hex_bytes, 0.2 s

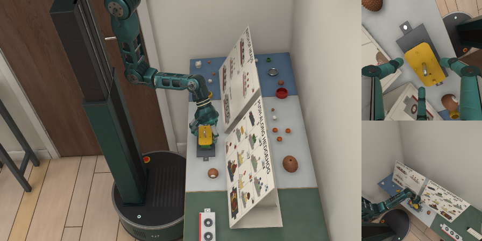R -51 1362 1167, -1 100 -1, -47 1 88, 89, tips 0 -53 153, 45 26 152, -46 26 152. Base. Camera 1417, -9 73 67, 99 12 0

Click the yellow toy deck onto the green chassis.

8007FF7CA80080080065B800800800800800800800800800800800800
